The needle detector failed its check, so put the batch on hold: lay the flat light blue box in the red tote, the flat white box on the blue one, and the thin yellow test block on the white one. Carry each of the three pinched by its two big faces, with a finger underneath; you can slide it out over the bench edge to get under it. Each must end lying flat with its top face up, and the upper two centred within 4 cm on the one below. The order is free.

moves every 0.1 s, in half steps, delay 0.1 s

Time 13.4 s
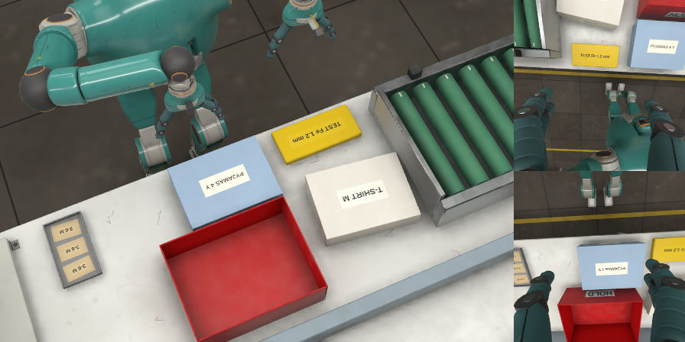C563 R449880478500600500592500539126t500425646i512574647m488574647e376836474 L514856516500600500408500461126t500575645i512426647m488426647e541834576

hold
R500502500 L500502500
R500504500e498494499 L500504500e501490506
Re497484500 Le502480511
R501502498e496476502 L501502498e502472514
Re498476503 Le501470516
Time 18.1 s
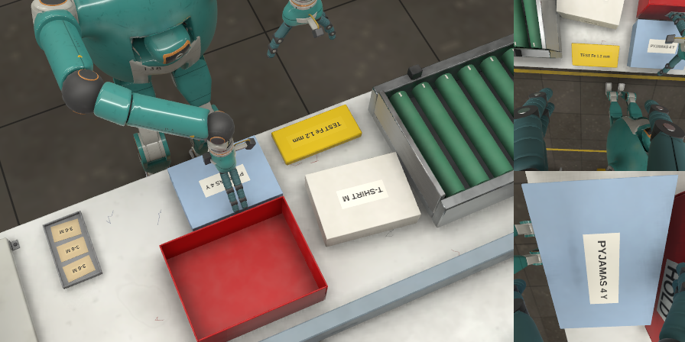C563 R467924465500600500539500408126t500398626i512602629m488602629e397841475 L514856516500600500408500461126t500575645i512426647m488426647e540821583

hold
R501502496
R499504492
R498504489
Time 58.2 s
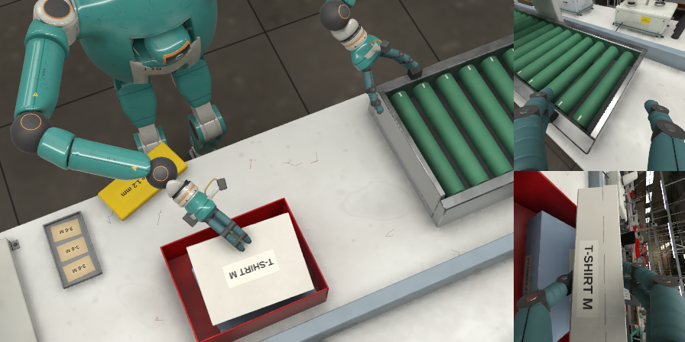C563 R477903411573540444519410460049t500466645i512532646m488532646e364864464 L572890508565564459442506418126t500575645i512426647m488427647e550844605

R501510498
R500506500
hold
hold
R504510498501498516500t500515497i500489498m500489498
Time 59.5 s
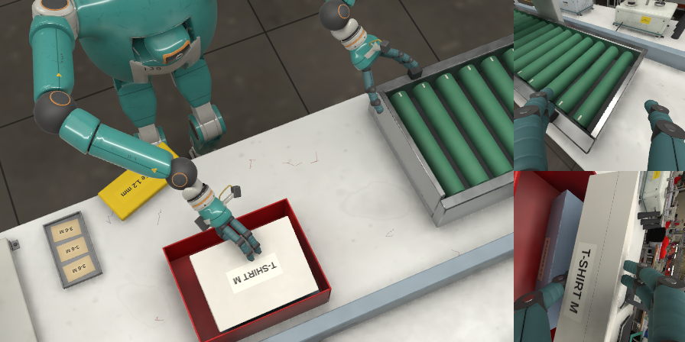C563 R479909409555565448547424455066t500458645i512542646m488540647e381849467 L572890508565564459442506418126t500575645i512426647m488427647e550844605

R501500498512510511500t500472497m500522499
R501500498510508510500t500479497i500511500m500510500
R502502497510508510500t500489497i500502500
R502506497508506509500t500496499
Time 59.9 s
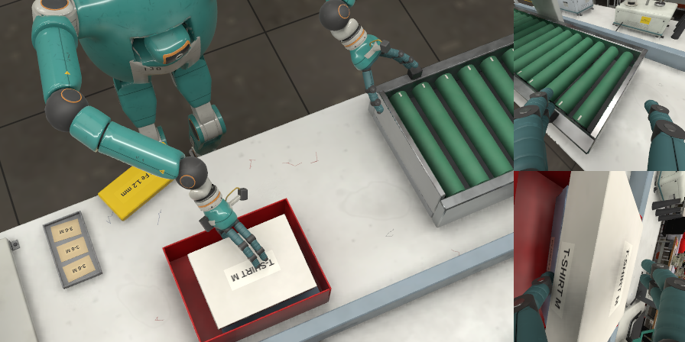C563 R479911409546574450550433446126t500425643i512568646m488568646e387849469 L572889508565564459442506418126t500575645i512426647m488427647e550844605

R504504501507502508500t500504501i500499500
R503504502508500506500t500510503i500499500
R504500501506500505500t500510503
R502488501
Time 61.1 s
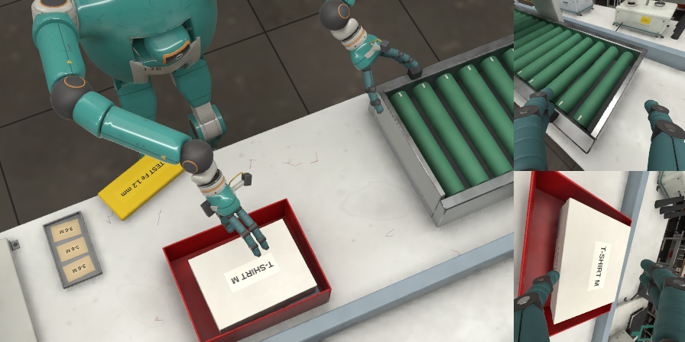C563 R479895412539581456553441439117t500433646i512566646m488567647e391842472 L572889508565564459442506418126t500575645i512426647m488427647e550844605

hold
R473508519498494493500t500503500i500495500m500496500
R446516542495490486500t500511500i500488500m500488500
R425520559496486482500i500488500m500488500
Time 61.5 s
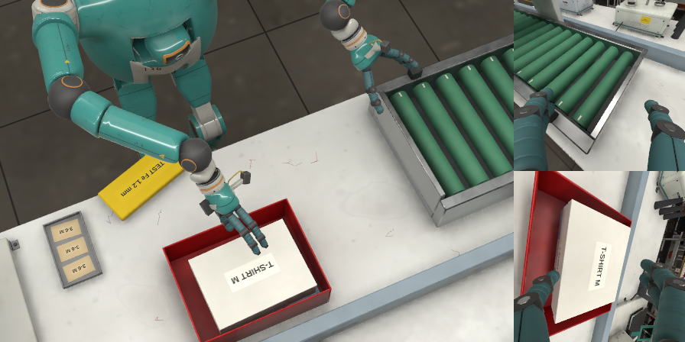C563 R478895413541580456553440441115t500434646i512565647m488566647e386841471 L572890508565564459442506419126t500575645i512426647m488427647e550844605

R418522568496482482500t500508500i500488500m500488500e371484497
R415524576497480480500t500505500i500488500m500488500e367494507
R412524579497478480500t500505500i500488500m500488500e366508514
R411524581497478480500t500506499i500488500m500488500e370520522
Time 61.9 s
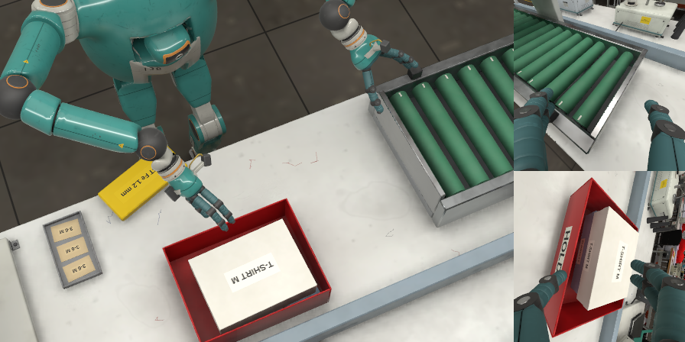C563 R461899428557571459551430450089t500444646i512550647m488551647e358838470 L572890508565564459442506418126t500575645i512426647m488427647e550844605

R408526581499478482500t500507499i500488500m500488500
R411526581502480484500t500508500i500488500m500488500
R412528579501480486500t500509500i500490500m500489500
R412532579501480486500t500510500i500495500m500495500
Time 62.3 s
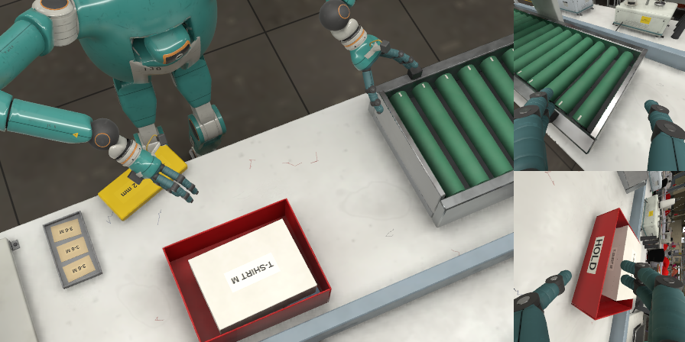C563 R441904445572561468547422459067t500452645i512536647m488537647e330844477 L572890508565564459442506418126t500575645i512426647m488427647e550844605

R415534576503482487500t500509500i500496500m500496500
R429532564503484490500t500511500
R449526547503488492500t500503499i500495499m500495499
R459524537502490494500t500501500i500499500m500499500
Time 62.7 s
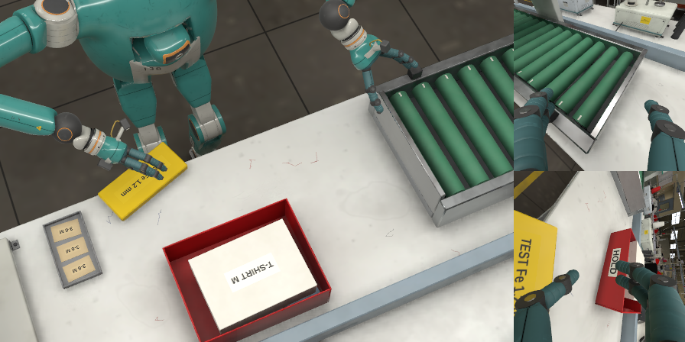C563 R423911462581554478545418464050t500463645i512530647m488531647e310849490 L572889508565564459442506418126t500575645i512426647m488427647e550844605

R459526537502492494500t500502500i500499500m500499500
R458530538500492493500t500510499i500494499m500494499e479494531
R456536542500492493500t500504500i500501500m500501500e481498531
R454540543499490492500
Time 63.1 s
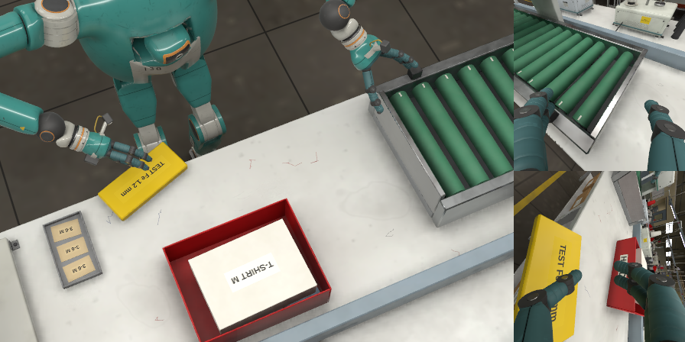C563 R414916470585550484543416466043t500468645i512527646m488528646e303849498 L572889508565564459442506418126t500575645i512426647m488427647e550844605

R461544541500492490500m500503501
R473542529497496490500
R480540520494498491500
R485538516493498490500
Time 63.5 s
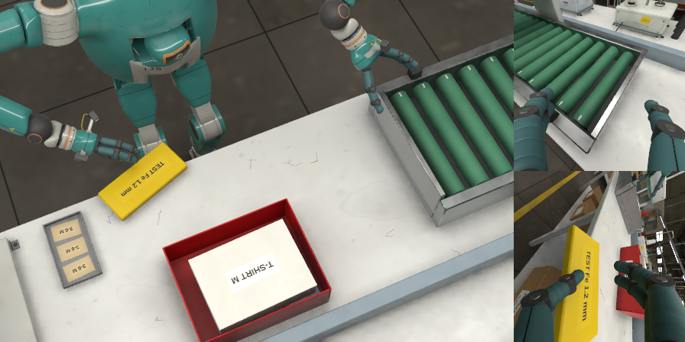C563 R406924479590543488538412470042t500470645i512529646m488529647e299851503 L572889508565564459442506418126t500575645i512426647m488427647e550844605

R485538516493498490500e512516474
R493540512488500486500
R514542498479506479500e541552430
R531540486471512475500e553574424
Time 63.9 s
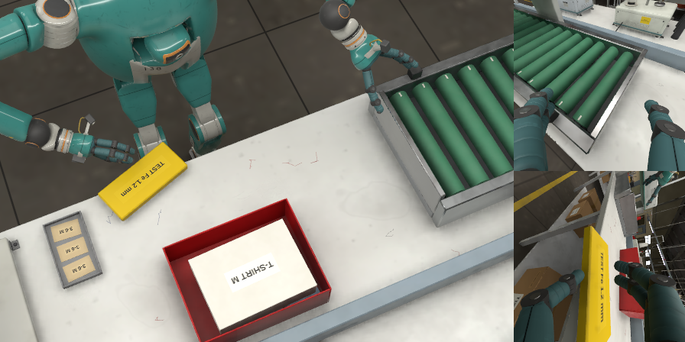C563 R403932482593533486530407476042t500469645i512529646m488529647e303854497 L572889508565564459442506418126t500575645i512426647m488427647e550844605

R536528479471512478500e542576444
R532514481477510485500e526562469
R522504487486508489500e514542485
R513502492492506494500e508526493
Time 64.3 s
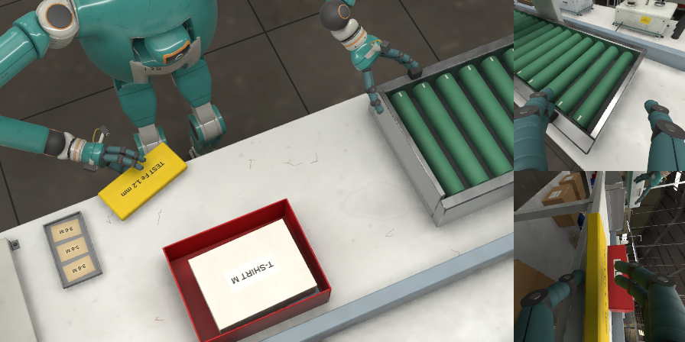C563 R411938478596514474513401494043t500469645i512529646m488529647e312869484 L572890508565564459442506418126t500575645i512426647m488427647e550844605

R506500495
R501500498498500499500
hold
hold
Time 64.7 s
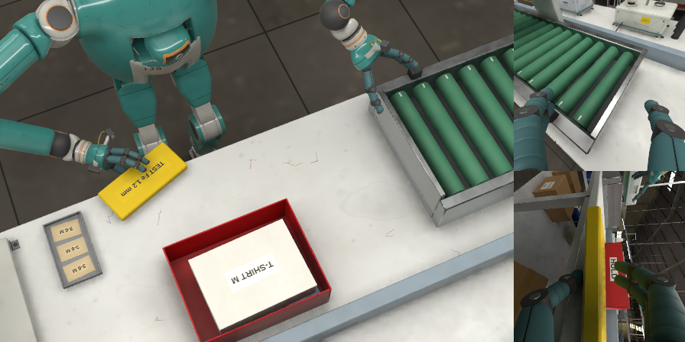C563 R412938477595510472510401497043t500469645i512529646m488529647e313873483 L572890508565564459442506418126t500575645i512426647m488427647e550844605

R506500505502502501500t500506500i500494500m500493499
R511502506t500511500i500489500m500488499
R508502506t500511500i500489500m500488500
Rt500511500i500489500m500489500
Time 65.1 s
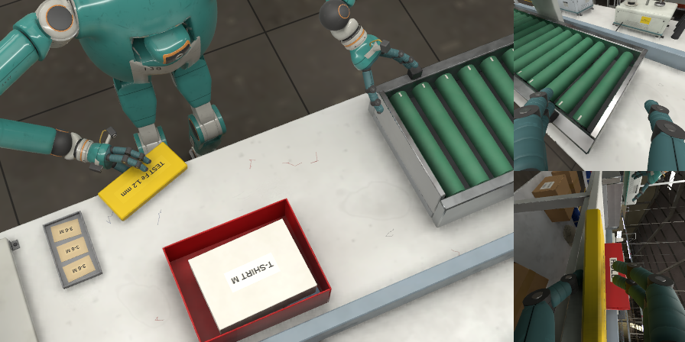C563 R413938478595510471510401497033t500474645i512525646m488524646e313873483 L572890508565564459442506418126t500575645i512426647m488427647e550844605

Rt500501500i500499500m500500499
Rt500508497i500496498m500497498
Rt500515492i500491495m500491495
R501498498502500501500t500522489i500485493m500485494
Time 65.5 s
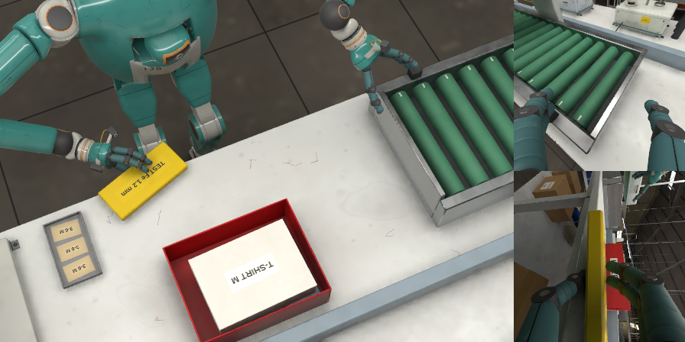C563 R414939478595511471510401497019t500480645i512517646m488517645e313874483 L572890508565564459442506418126t500575645i512426647m488427647e550844605

R502488501509500502500
R504472501517498501500t500521490i500484494m500484494
R518444496520496500500t500520491
R534422485520496500500
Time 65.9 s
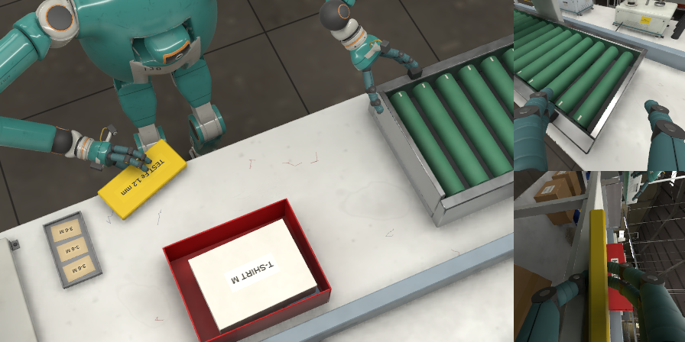C563 R414936478595513472511401490014t500484643i512516645m488515644e312871484 L572890508565564459442506418126t500575645i512426647m488427647e550844605

R550414470508496499500
R561420456496498499500
R568432444490502500500e536472472
R571442436490506500500 L500500500
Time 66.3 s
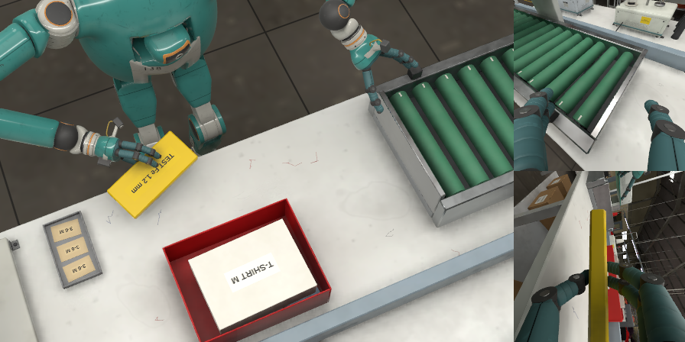C563 R424919472596515475511402483014t500484644i512515645m488515645e312861485 L572889508565564459442506418126t500575645i512426647m488427647e550844605

R573452430492508501500
R573460425493510502500
R573466420496512502500
R573470420499512502500e578478464
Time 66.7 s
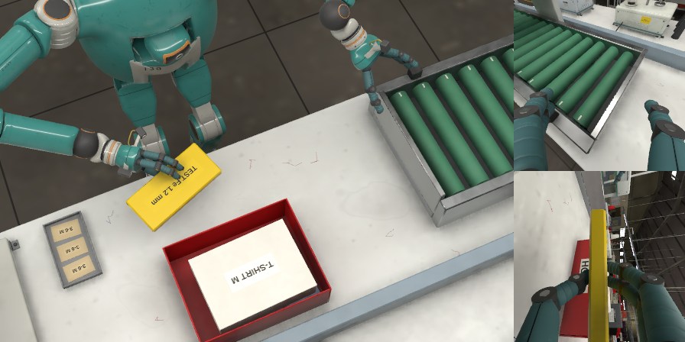C563 R440908457594514470511401489014t500484644i512515645m488515645e324857477 L572889508565564459442506418126t500575645i512426647m488427647e550844605

R573474417502514504500e580474468
R573478415505516506500e583474473
R573482415508518506500e590470478
R573480415511520506500e595464484
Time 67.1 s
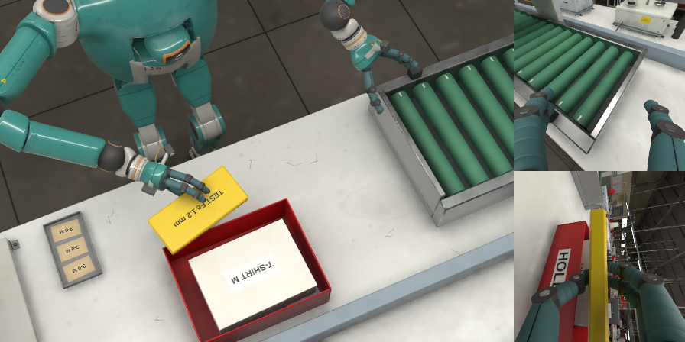C563 R457902438590517461512402485014t500484644i512515645m488515645e341853469 L572890508565564459442507418126t500575645i512426647m488427647e550844605

R574486416514520508500
R574488416516520512500e619450503
R573488417516520512500e637436519
R568492421513520513500e647440534
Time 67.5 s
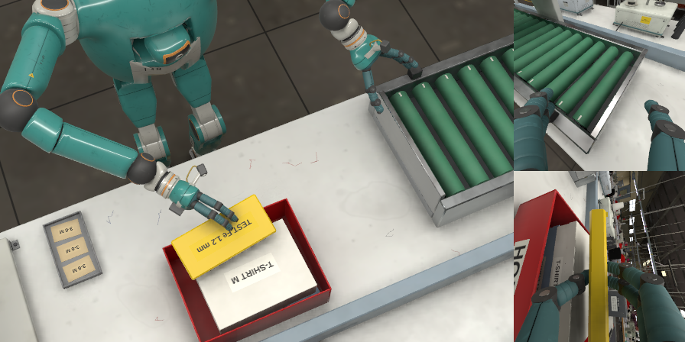C563 R473899420583527451515405473014t500484644i512515645m488515645e363844467 L572889508565564459443506418126t500575645i512426647m488427647e550845605

R559494429509518512500e635460540
R546492442506516509500e606484533
R524502465511510508500e559500518
R508498483512504507500e521498509
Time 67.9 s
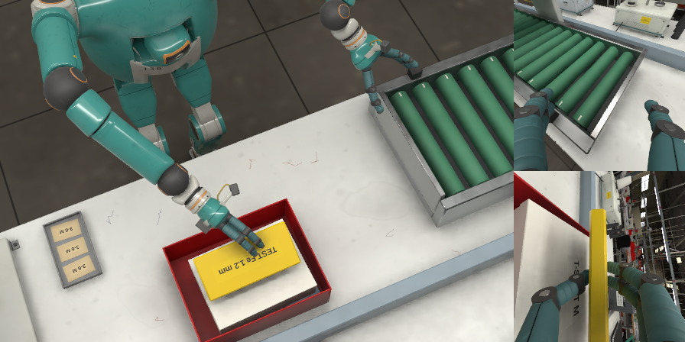C563 R486898405574538445519409463014t500484644i512515645m488515645e390837474 L572890508565564459442506418126t500575645i512426647m488427647e550844605

R498504493508502503500e508500503
R497520500503500502500
R498522499
R498518499e507506500
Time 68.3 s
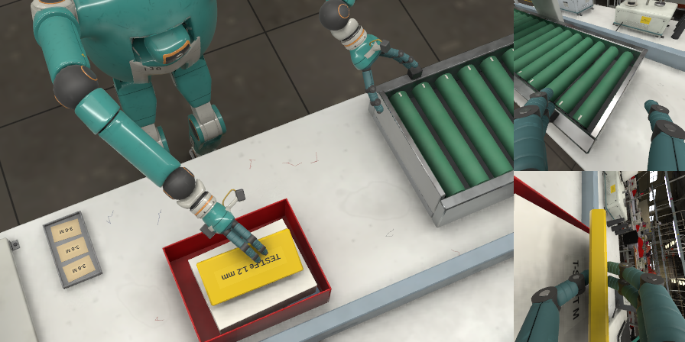C563 R487899403572543446521412457014t500484644i512515645m488515645e393837475 L572890508565564459442506418126t500575645i512426647m488427647e550844605

R500510500
hold
hold
hold
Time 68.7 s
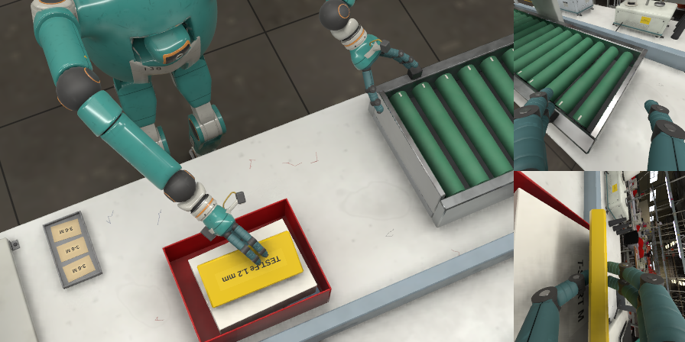C563 R487902403572543446521412457014t500484644i512515645m488515645e394838475 L572889508565564459442506418126t500575645i512426647m488427647e550844605

R499502502499498514500t500515494i500488496m500488496
R500502503497494530500t500505499i500496499m500496499
R505490504496494535500t500499500i500501500m500501500
R503486502499494534500t500499499i500502500m500503500
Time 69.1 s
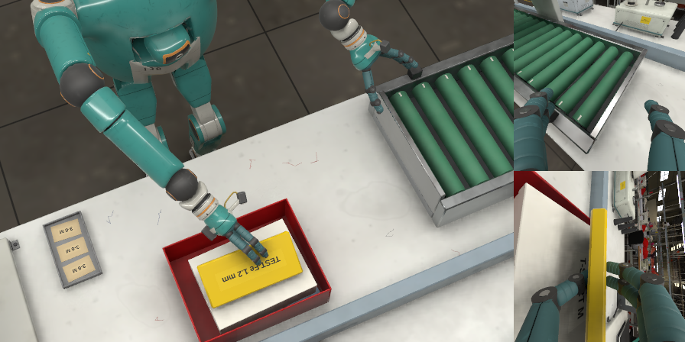C563 R487902403568550447531414459015t500482644i512515645m488514645e398836477 L572889508565564459442506418126t500575645i512426647m488427647e550844605

R502488501502500527500t500499499i500504500m500504500e522494514
R499496502507506518500t500498499i500504500m500505500
R498502503510510513500t500488500i500514501m500514501
R499500504512510511500t500476500i500521501m500522501e512506504
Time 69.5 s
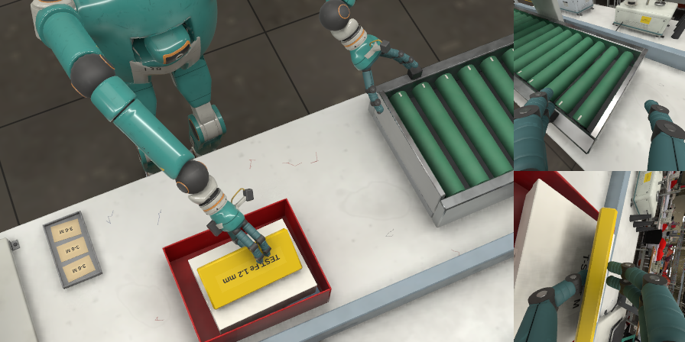C563 R487901404557564449548423457023t500478644i512519645m488518645e403835481 L572890508565564459442506418126t500575645i512426647m488427647e550845605

R500502507512508511500t500475499i500518501m500519501
R498504509510508510500t500480499m500513501
R498502509510510510500t500488499
R500498507508510509500i500502500e507510500
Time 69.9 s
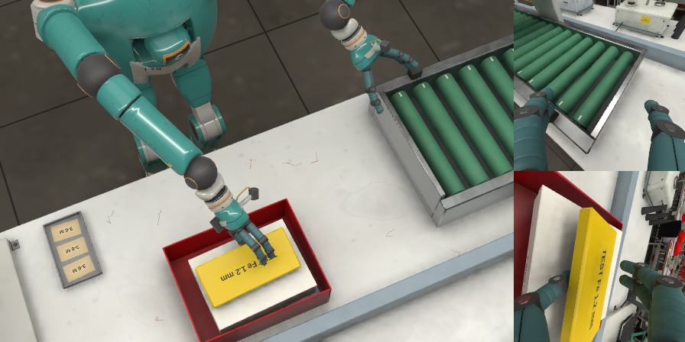C563 R487902405548573451550431448068t500452644i512538646m488538646e406836482 L572889508565564459442506418126t500575645i512426647m488427647e550845605

R500488507t500499500
R499474504502502501500t500503501
R499458504t500506501e487488497
R494448508t500508501e472484491
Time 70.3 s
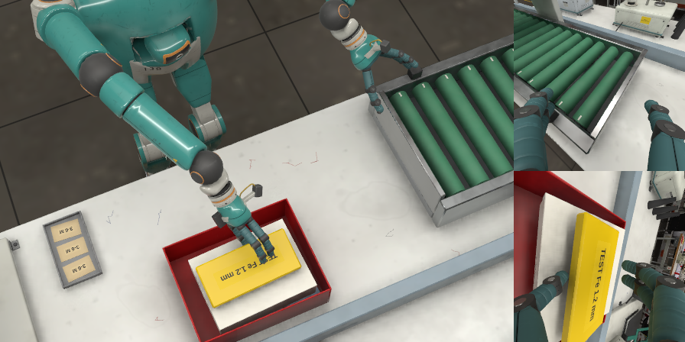C563 R486899407543576452550436443076t500447644i512540646m488540647e406836482 L572889508565564459442506418126t500575645i512426647m488427647e550844605

R470452523500498497500t500508501e442454494
R444460543496498495500t500507501e416428501 Le500500500
R427466560498498496500e401424508
R416484567503500502500t500502500e398446505
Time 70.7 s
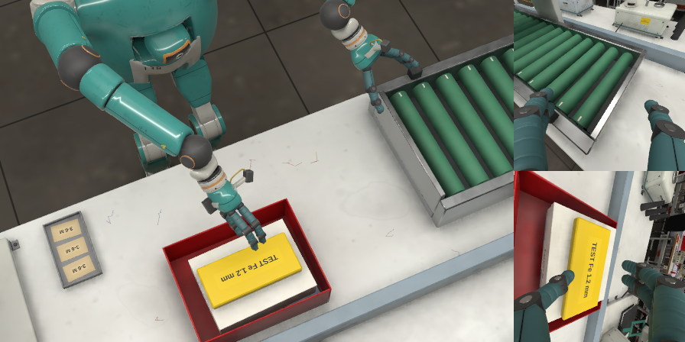C563 R480888411545574450549433444066t500456645i512540646m488540647e394825482 L572889507565564459442506419126t500575645i512426647m488427647e550843605

R424468557503500502500e401458505
R432484549e416478501
R448486538503500502500e434490500
R461492528e450500497
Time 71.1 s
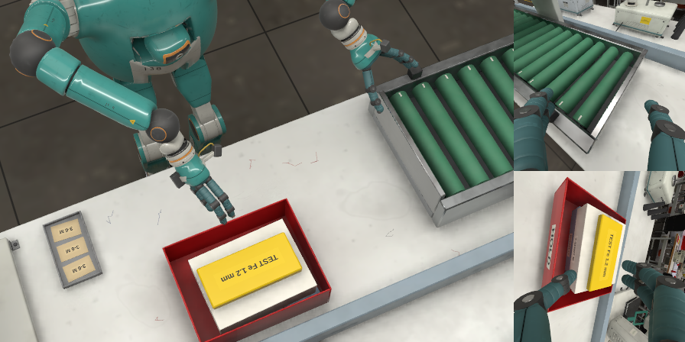C563 R464883424544575451550434443064t500458645i512540646m488540647e374816483 L572889508565564459442506418126t500575645i512426647m488427647e550844605

R479494514500500503500e474502498
Re491502498
hold
hold
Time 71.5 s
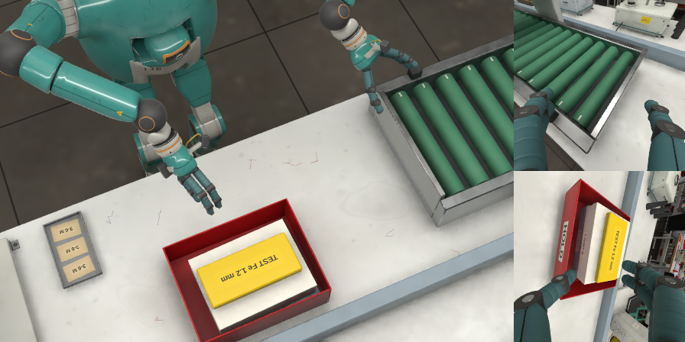C563 R458882428543576452551435443064t500458645i512540646m488540647e366816482 L572890508565564459442506418126t500575645i512426647m488427647e550844605

hold
hold
hold
hold
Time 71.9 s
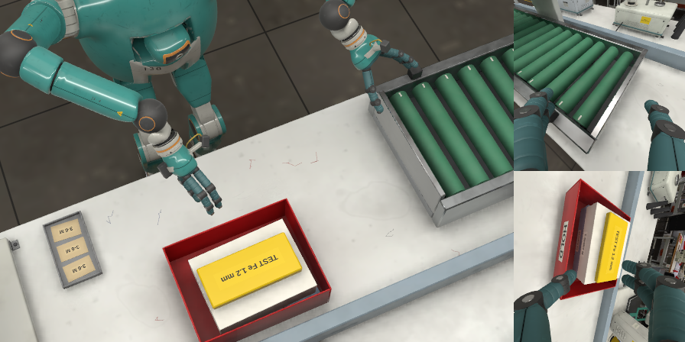C563 R459882428543576452551436443064t500458645i512540646m488540647e367816482 L572889508565564459442506418126t500575645i512426647m488427647e550844605

hold
hold
hold
hold
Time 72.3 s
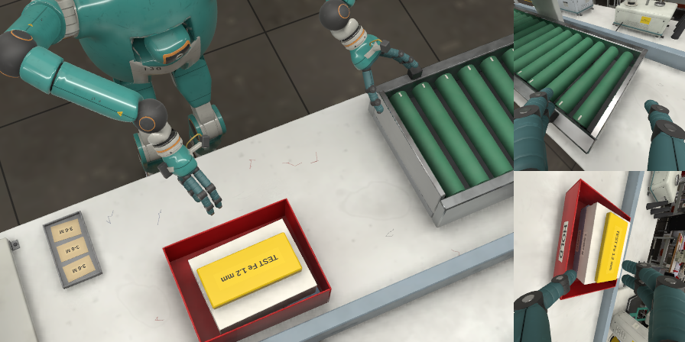C563 R459882428543576452551436443064t500458645i512540646m488540647e367816482 L572889508565564459442506418126t500575645i512426647m488427647e550844605

done
